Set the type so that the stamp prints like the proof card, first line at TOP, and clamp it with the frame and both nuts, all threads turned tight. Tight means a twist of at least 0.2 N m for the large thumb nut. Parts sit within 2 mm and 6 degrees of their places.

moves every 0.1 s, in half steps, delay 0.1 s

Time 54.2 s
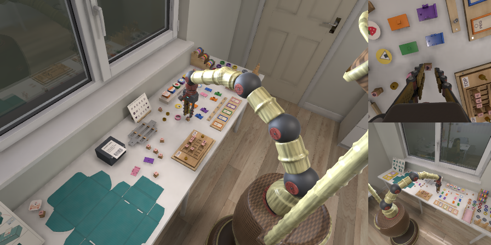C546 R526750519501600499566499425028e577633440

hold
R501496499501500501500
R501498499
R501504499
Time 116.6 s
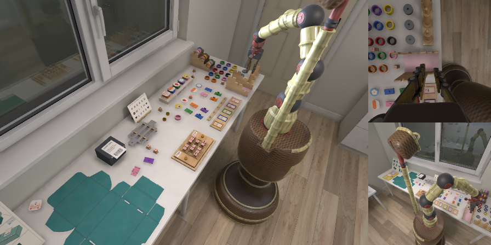C546 R641714605509599513584500446023e653585513

B508476500
B506481500
B504487500
B502493500
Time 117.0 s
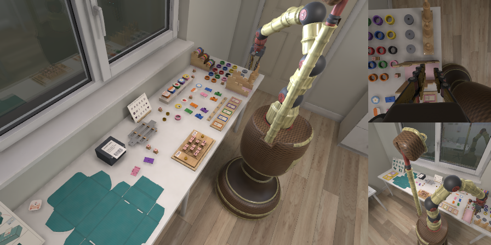C546 R647714615508599513584500446023e659585523

hold
hold
hold
hold
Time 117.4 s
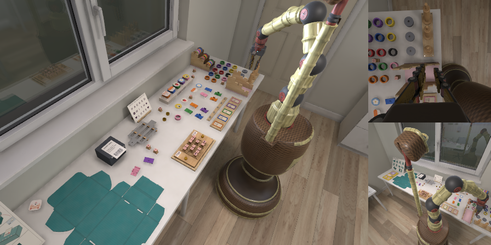C546 R647714616509599513584500446023e660585523

R497498500500500500505
R480500503499500501500
R458504509496502501500
R424508518493502502500
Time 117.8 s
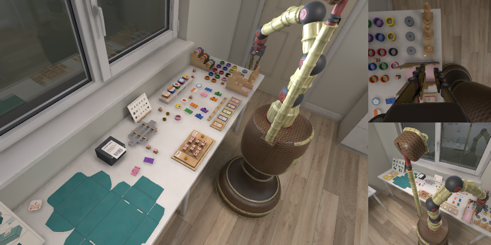C546 R645714617508599513584500446023e658586526

R397514526490502502500
R383516529487502502500
R382516527489502503500
R382520528489502503500
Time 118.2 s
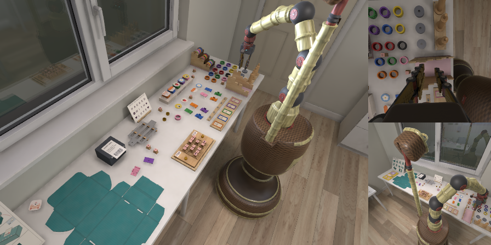C546 R627717622508600506583496445028e651590536

R387530525490504504500
R404556521490504504500
R430582515493502504500
R465606505
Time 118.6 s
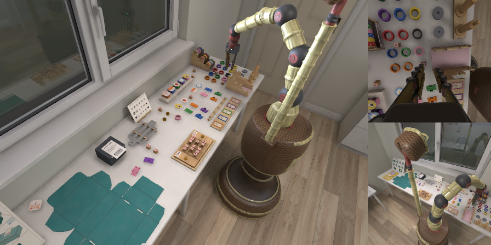C546 R604724627507600498582493443028e639599550

R491610497500500503500
R507590493
R508562494
R506528497
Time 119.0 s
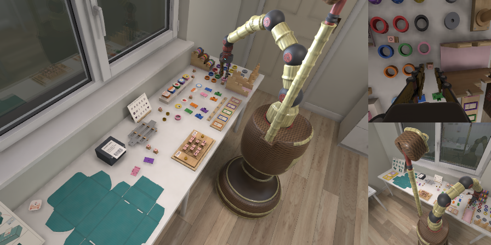C546 R600747628506600495582492443028e632611560

hold
R501498499
hold
hold
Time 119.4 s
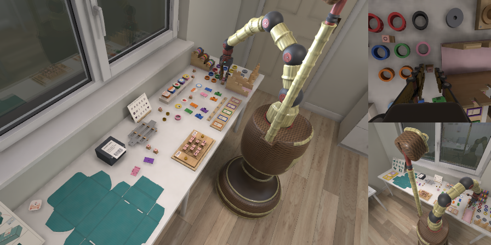C546 R600750628506600496582493443028e632611560

hold
R501496501
hold
hold
hold
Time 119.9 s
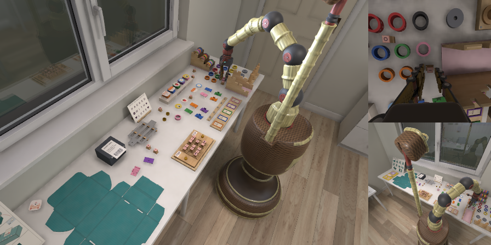C546 R600750628506600496582493443028e632611561

R501504496500502500500
R501510493500506500500
R501514493
R500512497
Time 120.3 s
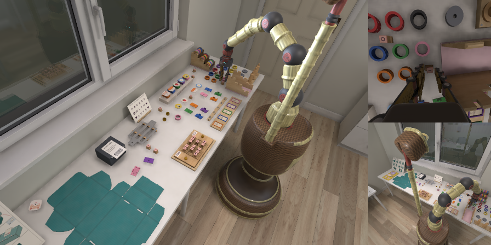C546 R600752627506600496580493441028e632612561

R501514499
R501514499500500500485
R503510497
R501506499
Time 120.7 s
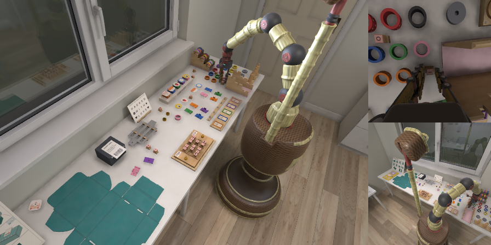C546 R600755627506600495580493441028e631614562

hold
hold
hold
hold
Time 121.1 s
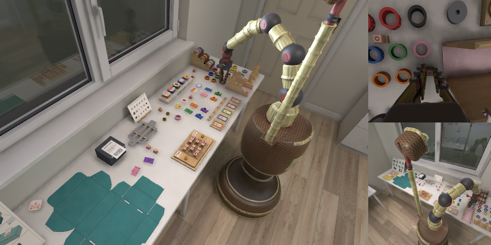C546 R600756627506600496580493441018e631614563

hold
R501498499500500500493
R501498499500500500504
hold
hold
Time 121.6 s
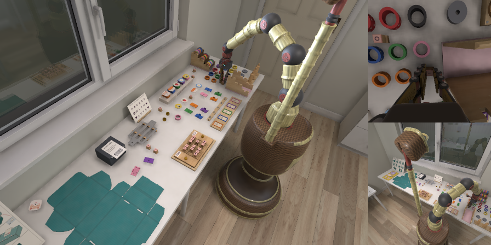C546 R600756627506600496580493441018e631614563

R500474500
R496448496
R478428471
R459428438
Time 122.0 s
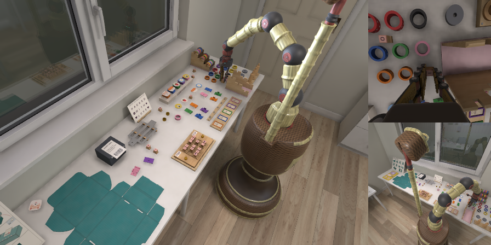C546 R598748625505600496580493441018e632609558

R442446410501498499500
R433468394
R432488384
R432494384
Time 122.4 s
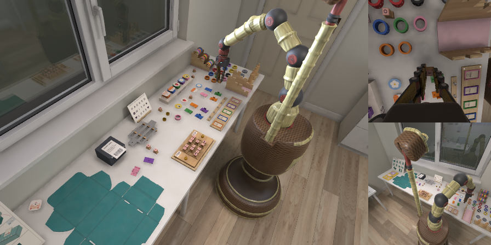C546 R587741608506600497581493442018e630603548

R434496384497498503500
R439496382
R441496379
R443496378
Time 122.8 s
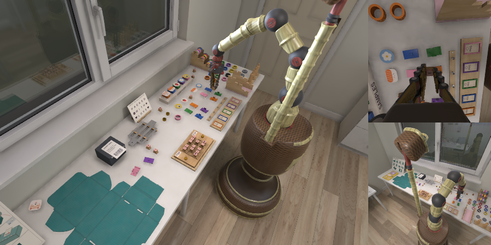C546 R572740581506600497582493442018e624598532

R444496377499498501500
R447496376
R450496376
R454496375
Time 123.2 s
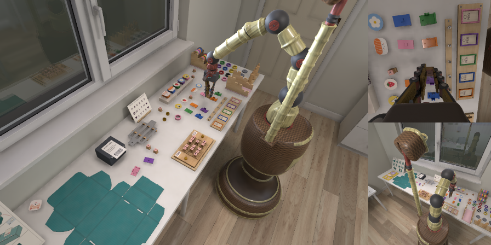C546 R560740555506600498582494443018e620596521

R455496373
R457498372497498500500
R460498372
R461496371497498503500
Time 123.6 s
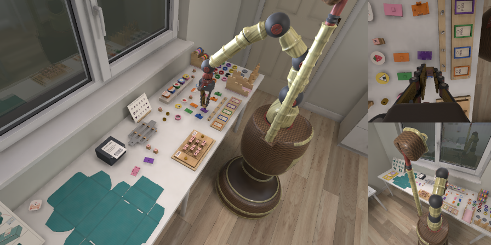C546 R551740529506600497583493444018e617596510

R465496369
R468496369
R471496369497498500500
R471496369
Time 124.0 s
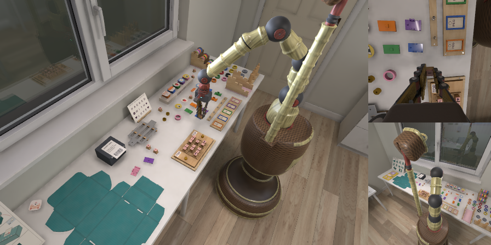C546 R545739506505600497583494445018e615596502

R472496368
R476498366499500501500
R478502367
R481508373
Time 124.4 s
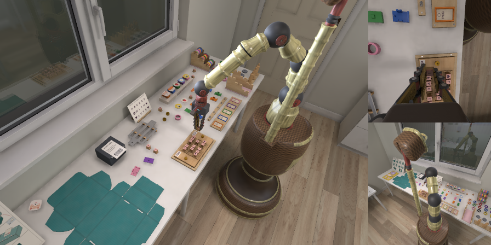C546 R538740475506600498584494446018e610598487

R486518403
R492524436496498501500
R497518472
hold
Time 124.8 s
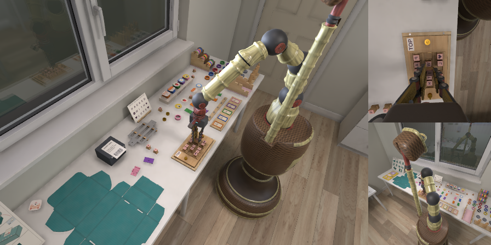C546 R536744460505600497584494447018e606602481

R503498500
hold
R501498499501500501500
R499500496506500506500
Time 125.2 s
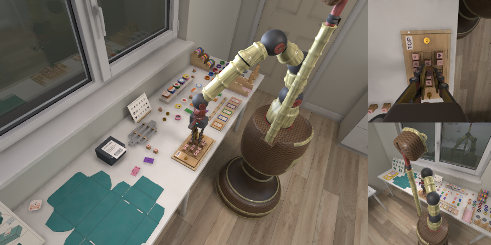C546 R536744460505600496584494446018e606602481

R497504494507502510500
R499510496506502508500
R501516499
R503518500
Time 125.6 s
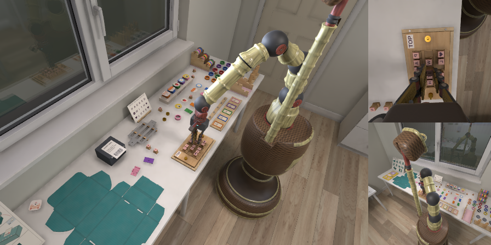C546 R535747460500600500584500446018e606603479

R503514500
R503506500
hold
hold
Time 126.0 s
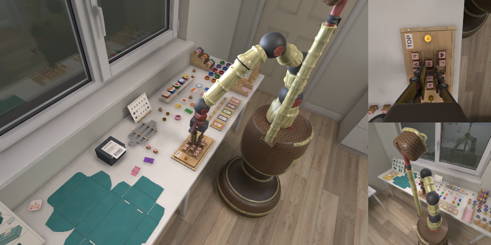C546 R535749460500600500584500446018e605604479

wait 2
R503502500
R503508500
R503512500
R503512500
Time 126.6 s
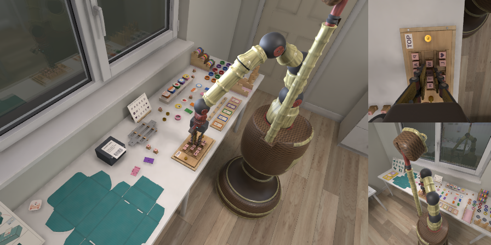C546 R535750460500600500584500446018e604605478

R501506499
hold
hold
hold
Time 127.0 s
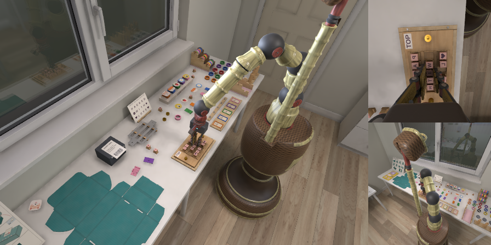C546 R535752460500600500584500446018e604605478

hold
hold
hold
hold
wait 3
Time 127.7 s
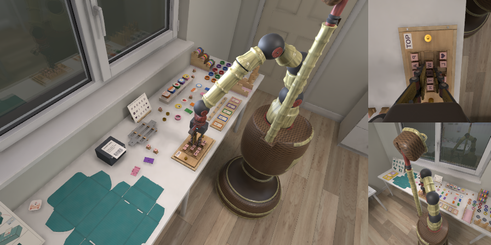C546 R535752460500600500584500446018e604605478

hold
hold
hold
hold
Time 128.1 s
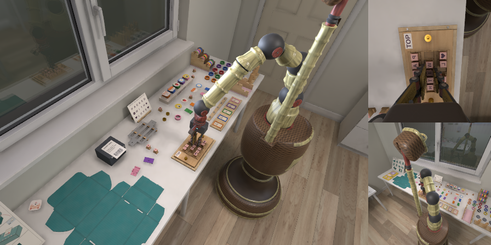C546 R535752460500600500584500446018e604605478

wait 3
R503500500500500500510
R503500500500500500505
hold
hold
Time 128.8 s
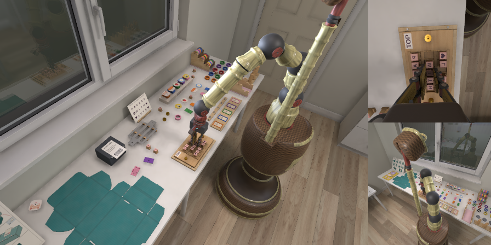C546 R535752460500600500584500446019e603606478

hold
hold
hold
hold
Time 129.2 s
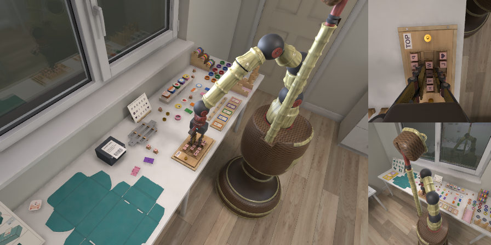C546 R535752460500600500584500446023e603605478

hold
R501492499
R503484500
R503468500
R497454509
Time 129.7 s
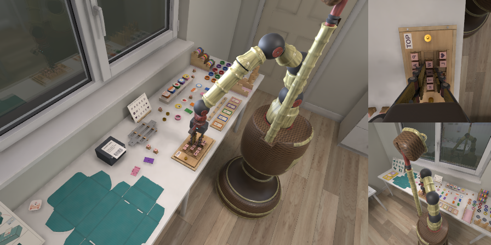C546 R535750460500600500584500446023e604605478

R479454530
R460466559500502500505
R438482587500504500500
R425492606500506500500
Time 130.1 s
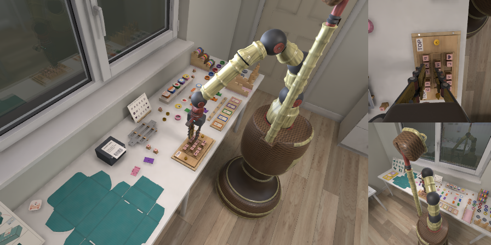C546 R527742470500600500583500445023e604603484

R423498612500506500500
R423498612501506501500
R423498612
R421496613501504501500
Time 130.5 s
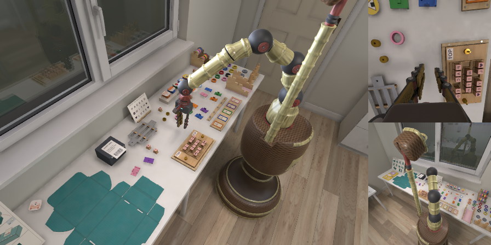C546 R511743494501600499581499441028e594609495

R421496613501506501500
R421498613501506501500
R421500613503504503500
R420502612503504503500
